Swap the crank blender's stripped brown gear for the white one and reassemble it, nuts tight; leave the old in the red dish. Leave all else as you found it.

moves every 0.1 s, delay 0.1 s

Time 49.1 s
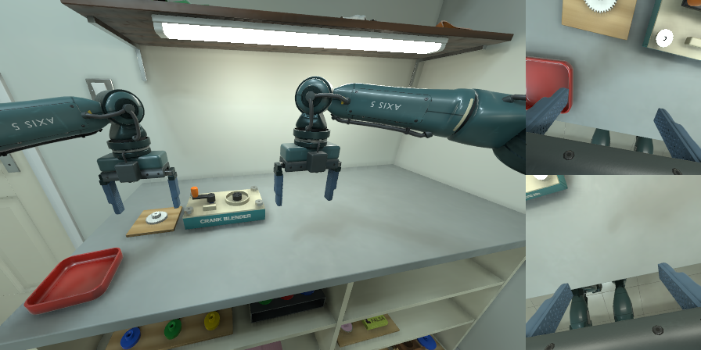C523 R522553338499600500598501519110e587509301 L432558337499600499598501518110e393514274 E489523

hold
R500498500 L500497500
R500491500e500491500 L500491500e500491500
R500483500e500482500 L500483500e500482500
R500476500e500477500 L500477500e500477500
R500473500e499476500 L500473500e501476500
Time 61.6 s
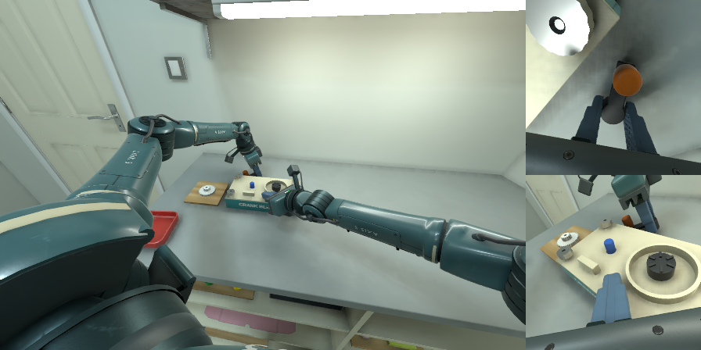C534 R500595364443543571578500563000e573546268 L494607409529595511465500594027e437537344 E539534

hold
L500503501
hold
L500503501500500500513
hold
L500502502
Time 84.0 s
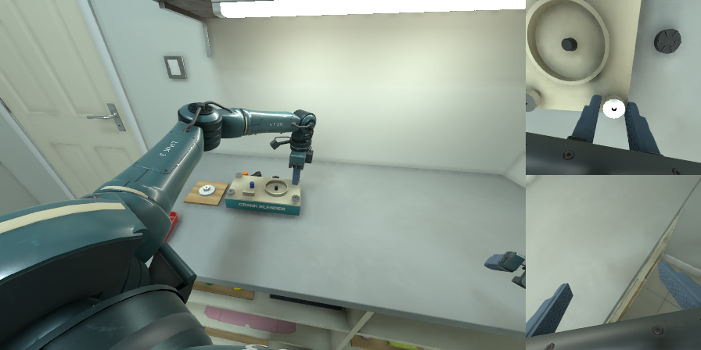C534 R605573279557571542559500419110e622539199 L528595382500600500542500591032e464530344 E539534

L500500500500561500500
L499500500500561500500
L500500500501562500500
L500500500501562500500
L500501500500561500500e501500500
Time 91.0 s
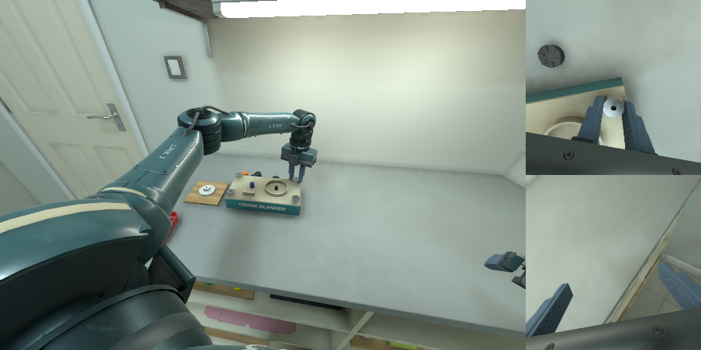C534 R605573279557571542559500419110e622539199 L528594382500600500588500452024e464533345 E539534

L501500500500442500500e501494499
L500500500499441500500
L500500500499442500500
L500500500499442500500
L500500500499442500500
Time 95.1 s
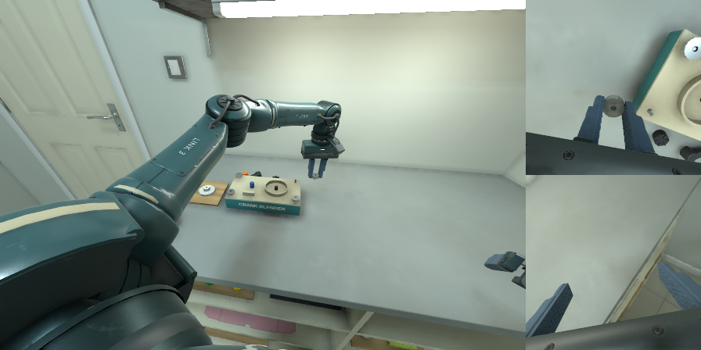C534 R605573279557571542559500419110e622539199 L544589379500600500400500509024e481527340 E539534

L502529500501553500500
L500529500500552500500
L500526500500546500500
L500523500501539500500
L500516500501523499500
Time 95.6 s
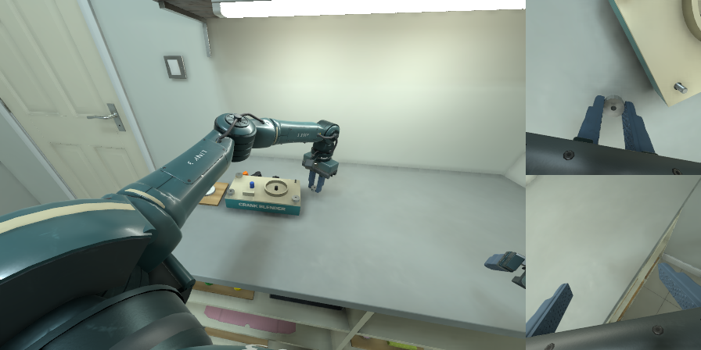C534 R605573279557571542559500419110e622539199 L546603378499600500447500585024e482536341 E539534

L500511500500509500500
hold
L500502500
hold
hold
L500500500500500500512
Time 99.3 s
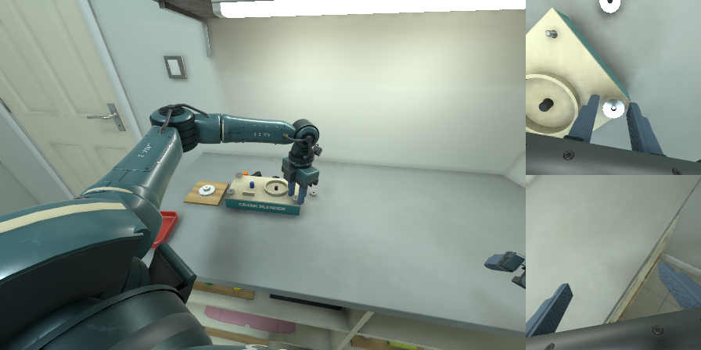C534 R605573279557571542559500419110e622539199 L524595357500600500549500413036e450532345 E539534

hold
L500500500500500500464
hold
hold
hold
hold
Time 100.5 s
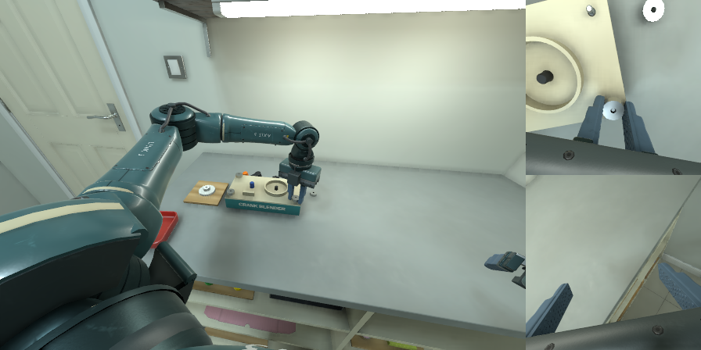C534 R605573279557571542559500419110e622539199 L524596357500600500588500453024e451531345 E539534

L500499500499439500500
L500499500499439500500e500494499
L501499500500438500500
L501499500500438500500
L501499500500439500500
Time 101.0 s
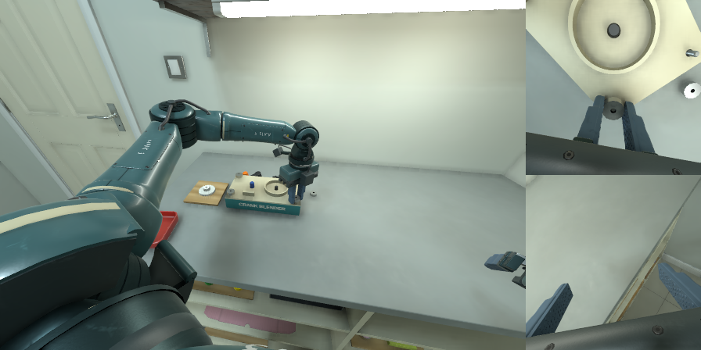C534 R605573279557571542559500419110e622539199 L524596357500600500587501550024e451529344 E539534

L501499500500439500500
L501499500500438500500e501494499
L501499500500438500500
L501499500500438499500
L501499500500439499500
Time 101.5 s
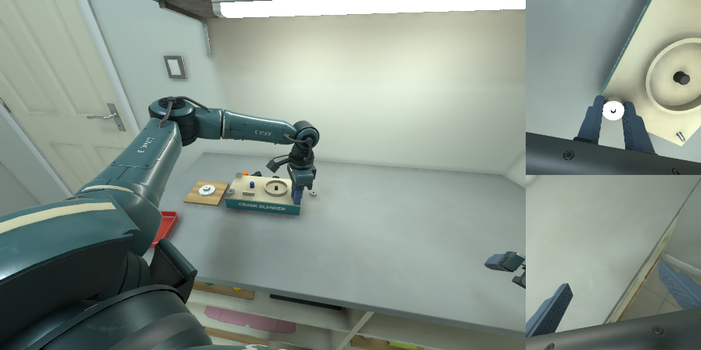C534 R605573279557571542559500419110e622539199 L524596357499600500481500598024e451528344 E539534

L501499500499438500500e501494499
L501499500499438500500
L501499501500438500500
L501499501500438499500
L501499501500439499500e502495499
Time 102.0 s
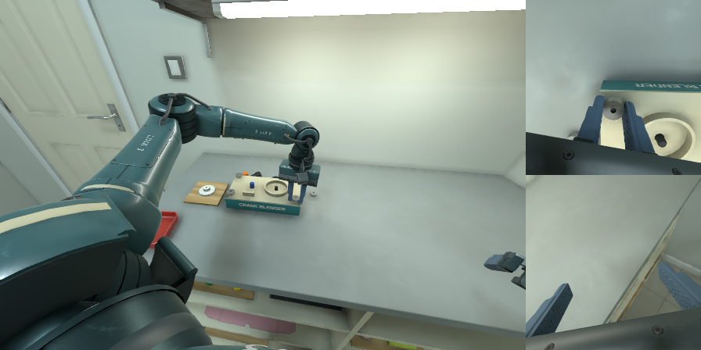C534 R605574279557571542559500419110e622539199 L524596357499600500403499526024e452526344 E539534

L501499501500439500500
L501499501500442500510
L501499501500463500508
L500500500500486500500
hold
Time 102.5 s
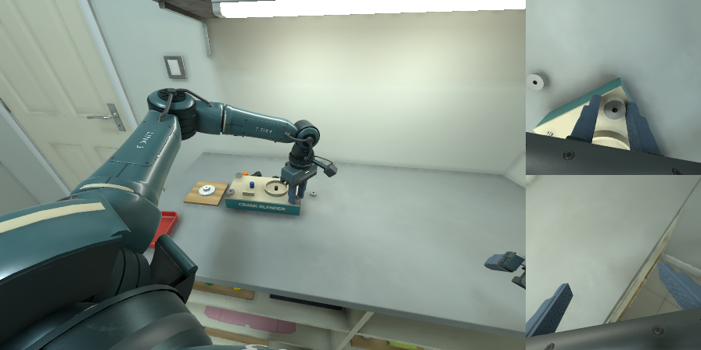C534 R605574279557571542559500419110e622539199 L524595357500600500425500434033e452524343 E539534

L499500499500504500500
L499500500500525500500
L500500500500548500500e498501500
L500501500500560500500
L500500500500561500500
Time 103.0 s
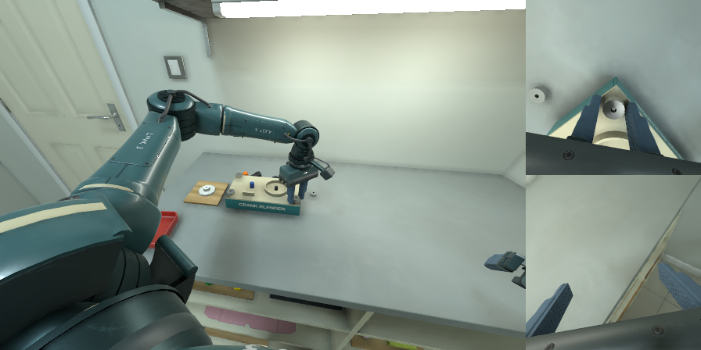C534 R605574279557571542559500419110e622539199 L524595357500600500407500462032e452524343 E539534

L500500500501561500500
L500500500501561500500
L500500500500561500500e498501500
L500500500500562500500
L500500500501561500500
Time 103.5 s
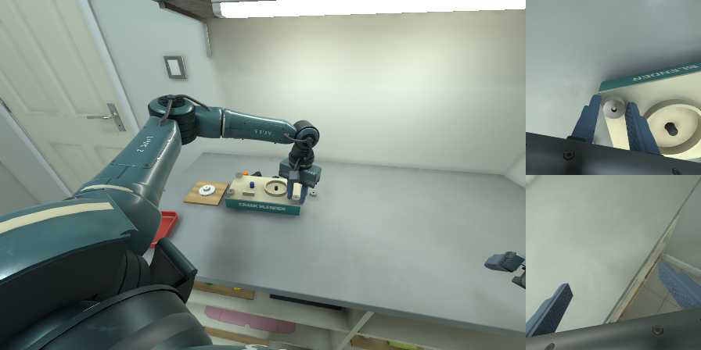C534 R605574279557571542559500419110e622539199 L524595357500600500426500567032e451527344 E539534

L500500500501561500500
L500500500500562500500
L500500500500562500500e499501500
L500501500500562500500
L500500500501561500500
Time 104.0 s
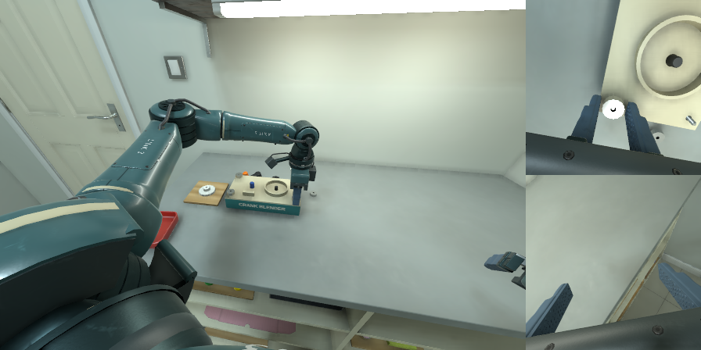C534 R605574279557571542559500419110e622539199 L524595357500600500528500596032e451529344 E539534

L500500500501562500500
L500500500500562500500
L500500500500562500500e500501500
L500500500501561500500
L500499500501561500500
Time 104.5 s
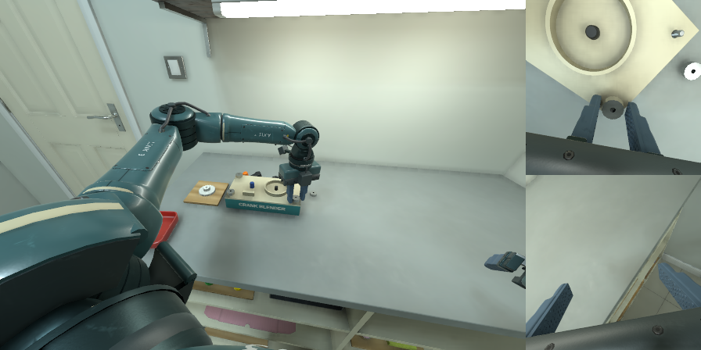C534 R605573279557571542559500419110e622539199 L524595357500600500596500527032e451531345 E539534

L500500500500561500500
L500500501500562500500e499500500
L500500500501557500468
L500500500501537500500
L499501500500514501500
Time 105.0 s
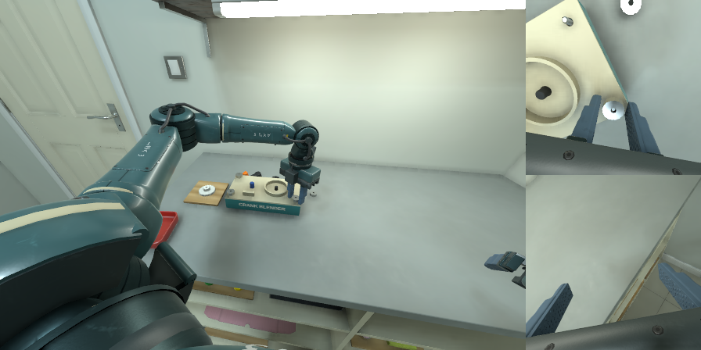C534 R605573279557571542559500419110e622539199 L524595357500600500567500425032e450531345 E539534

hold
L500500499
hold
hold
hold
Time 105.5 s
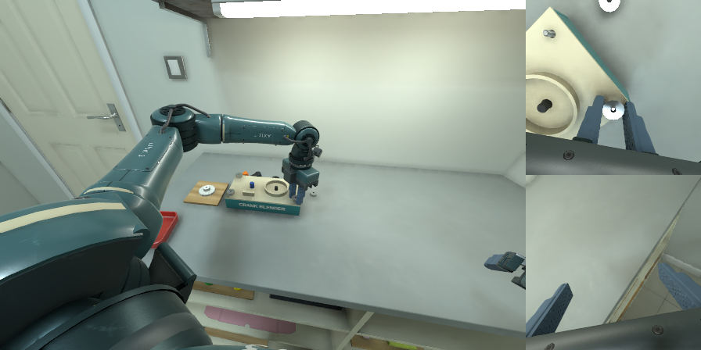C534 R605574279557571542559500419110e622539199 L524595357500600500549500413025e451532345 E539534

L500500500500496500500
L500500500500475500500
L500500500500452500500
L500500500500441500500
L500500500500439499500e499495499
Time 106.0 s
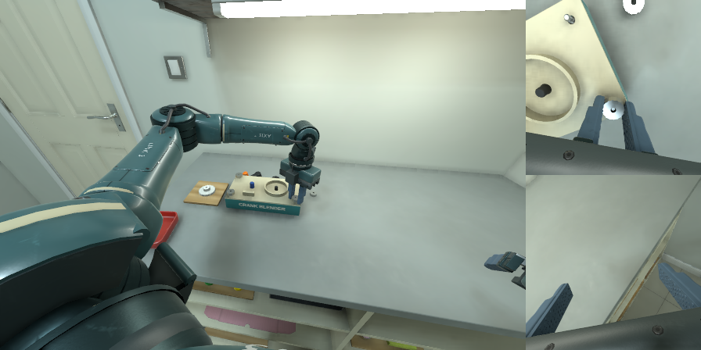C534 R605574279557571542559500419110e622539199 L524595357499600500576500435024e451532345 E539534

L500500500500439499500
L500500500499438500500
L501500500499439500500
L501500500500439499500
L501500500500439500500e499494499
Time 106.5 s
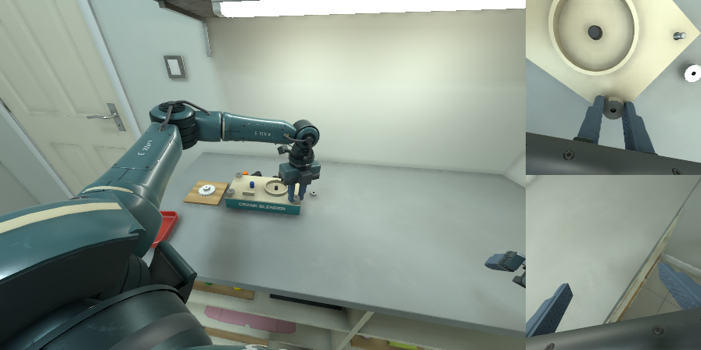C534 R605573279557571542559500419110e622539199 L524595357499600500592501540024e451530344 E539534

L501500500500438500500
L501500500500438500500
L501500500500438499500
L501500500500439499500e500495499
L501499500499439500500
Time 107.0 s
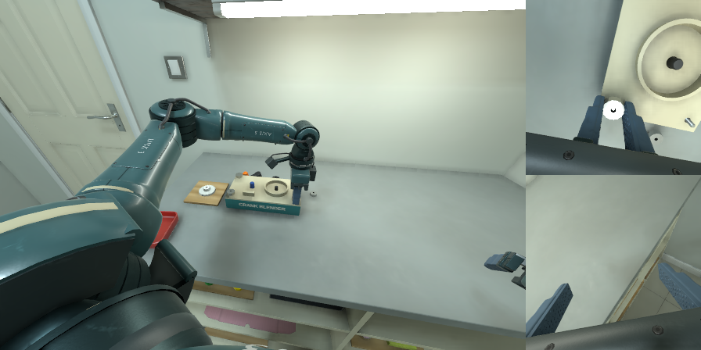C534 R605574279557571542559500419110e622539199 L524595357500600500504500600024e451529344 E539534

L501499500499439500500
L501499500500439500500
L501499500500439499500e501494499
L501499500500438499500
L501499500500438500500
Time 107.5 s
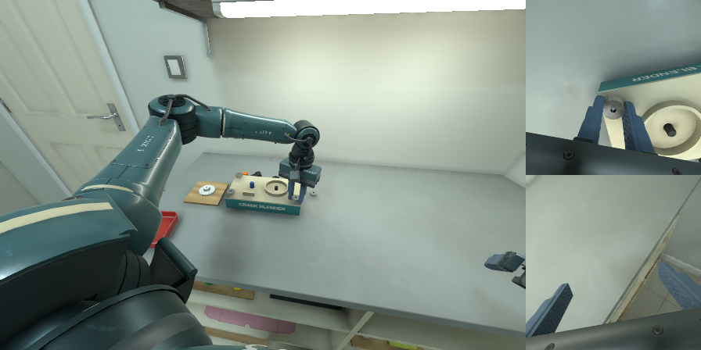C534 R605573279557571542559500419110e622539199 L524595357499600500412500547024e452526344 E539534

L501499500500438500500
L501499500500439499500e501495499
L501499500499442499500
L501499500500463499500
L501499500500485499500
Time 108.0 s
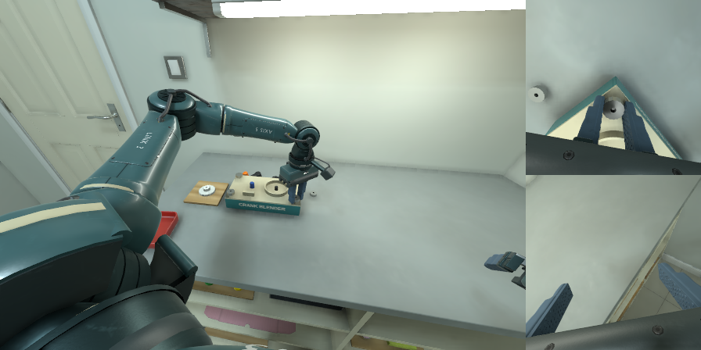C534 R605574279557571542559500419110e622539199 L524595357499600500413500451024e452524343 E539534

hold
hold
L501499500500501500510
L501499500500501500508
L500500500
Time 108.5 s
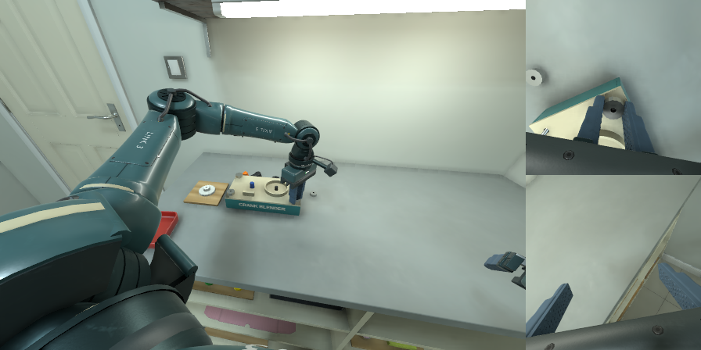C534 R605574279557571542559500419110e622539199 L524595357499600500426500432024e452524343 E539534

hold
L499501500500504500500
L499500500500525500500
L500500500500548500500e499501500
L500500500500559500500
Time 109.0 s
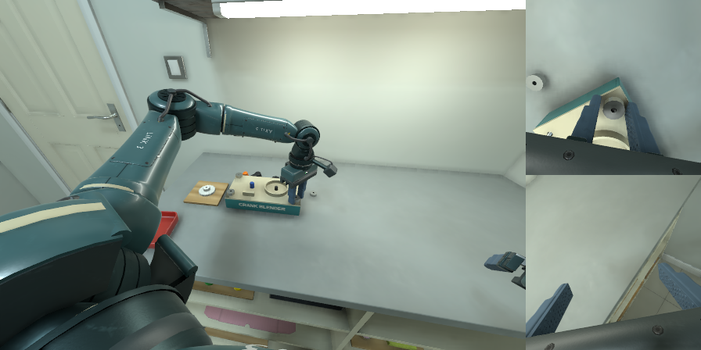C534 R605574279557571542559500419110e622539199 L524595357500600500417500444032e452524343 E539534

L500500500501561500500
L500500500501562500500
L500500500500562500500
L500500501500561500500e500504501
L500500501500561500500
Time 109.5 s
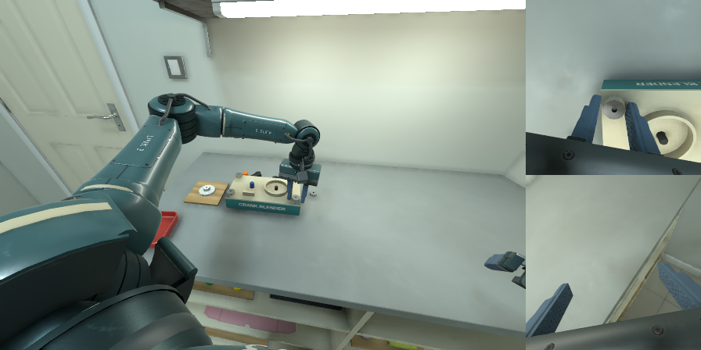C534 R605573279557571542559500419110e622539199 L524595357500600500413500549032e452527344 E539534

L500501500500562500500
L500501499500561500500e499502500
L500500500501561500500
L500499500501561500500
L500499500500561500500
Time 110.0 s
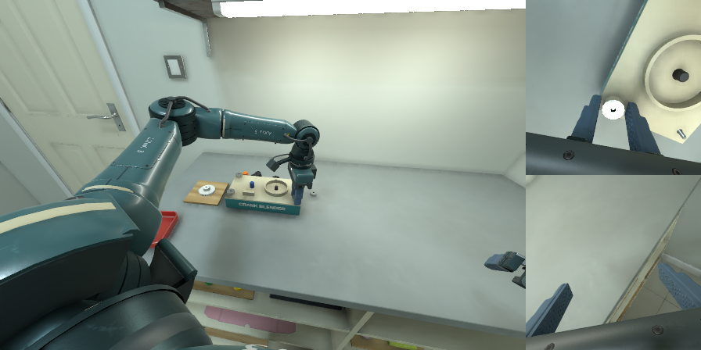C534 R605573279557571542559500419110e622539199 L524595357500600500506500600032e451528344 E539534

L500500500500562500500e498501500
L500501500500561500500
L500500500500561500500
L499500500500562500500
L500500500500561500500
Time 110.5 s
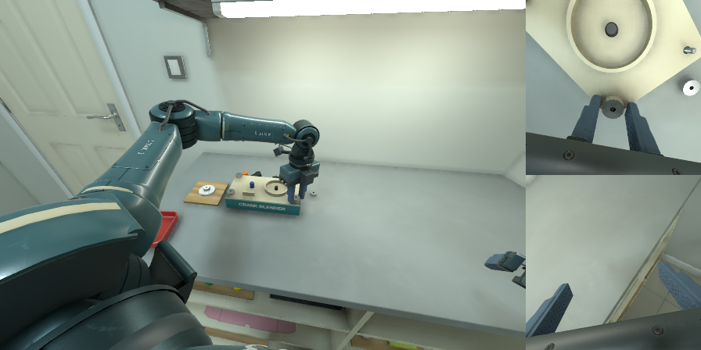C534 R605573279557571542559500419110e622539199 L524595357500600500593500538032e451530344 E539534

L500501500501561500500e500500500
L500500500501561500500
L500499500501562500500
L500500500500558500468
L500500500500537500500
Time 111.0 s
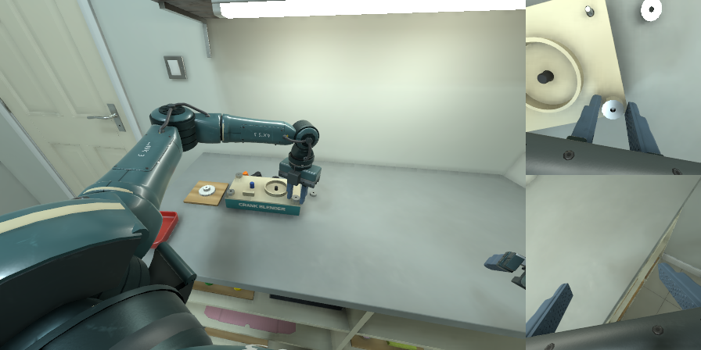C534 R605574279557571542559500419110e622539199 L524595357500600500575500433032e450532345 E539534

L500500500500514500500
hold
L500500500500496500500
L500500500500475500500
L500500500500452500500e500494499
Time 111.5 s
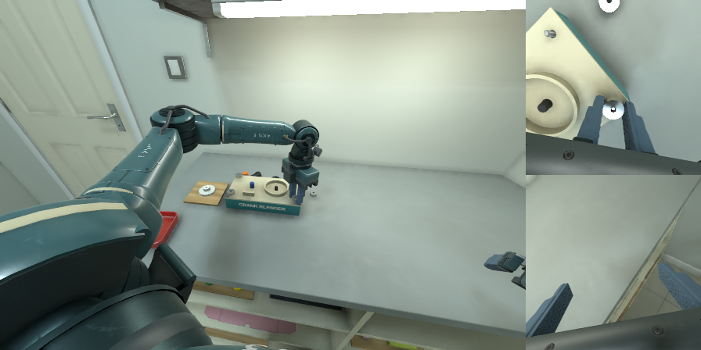C534 R605574279557571542559500419110e622539199 L524595357500600500550500414025e450532345 E539534

L500500500500441500500
L500500500499438500500
L500500500499438500500
L500500500499438500500
L500500500500439500500e500494499
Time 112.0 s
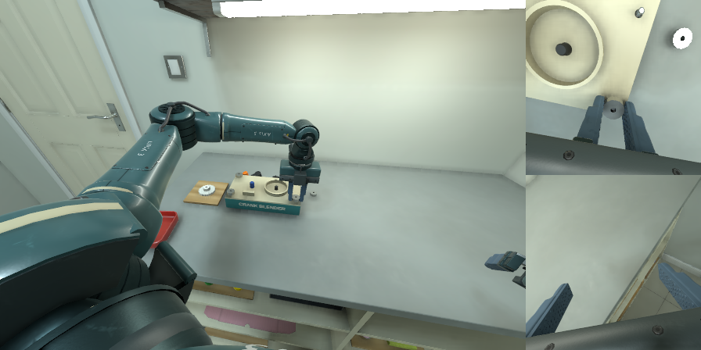C534 R605573279557571542559500419110e622539199 L524595357500600500599500485025e451531345 E539534

L501500500500439500500
L501500500499439500500
L501500500499439500500
L501500500500439500500
L501500500500438500500e501494499
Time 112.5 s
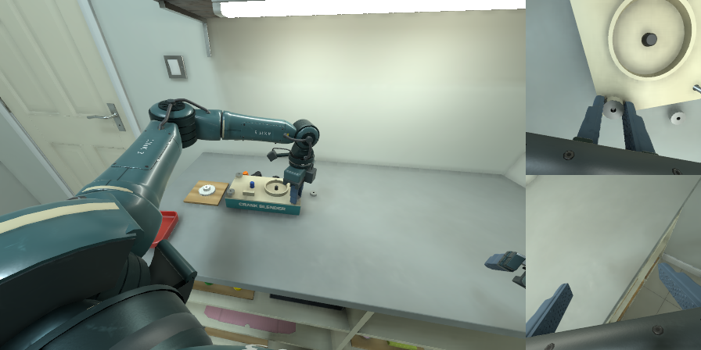C534 R605573279557571542559500419110e622539199 L524595357500600500547500588025e451529344 E539534

L501500500500438500500
L501500500500438500500
L501500500500438500500
L501500500499438499500e501494499
L501500500499439499500
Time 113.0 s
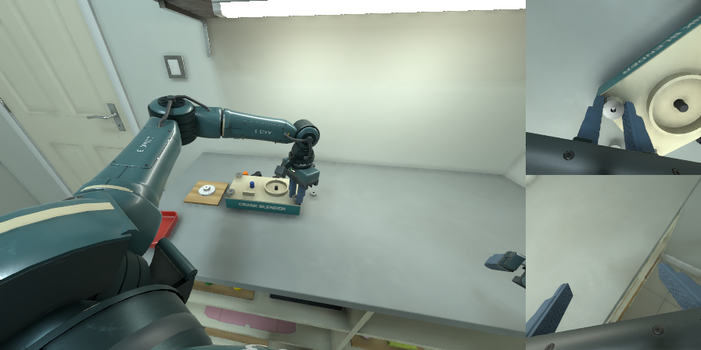C534 R605573279557571542559500419110e622539199 L524595357499600500441499581025e451527344 E539534

L501500500499438500500
L501500500499438500500
L501500500500438499500
L501500500500438499500
L501500500500443500510e501492498
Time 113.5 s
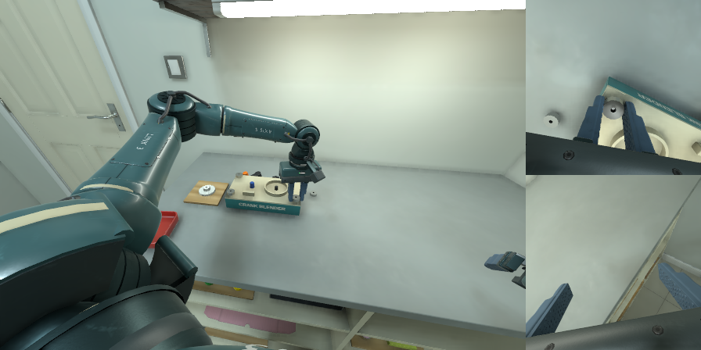C534 R605573279557571542559500419110e622539199 L524595357500600500402500481025e452525344 E539534

L501500500500463500507
L500499501500486499500
hold
L500500500500504500500
L500500499500525500500
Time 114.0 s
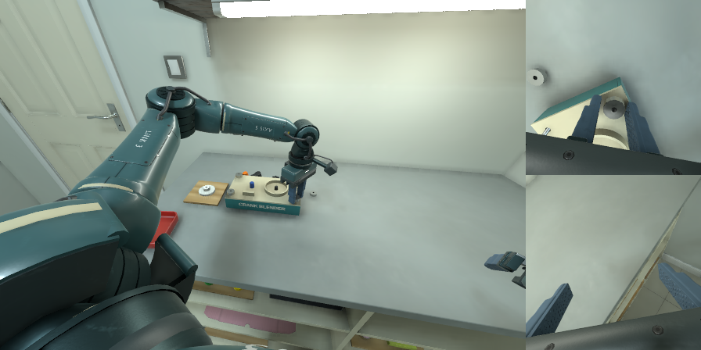C534 R605573279557571542559500419110e622539199 L524595357500600500426500432032e452523343 E539534

L500500500500548500500
L499500500500560500500
L500501500501561500500
L500501500501561500500e500503501
L500500500500562500500
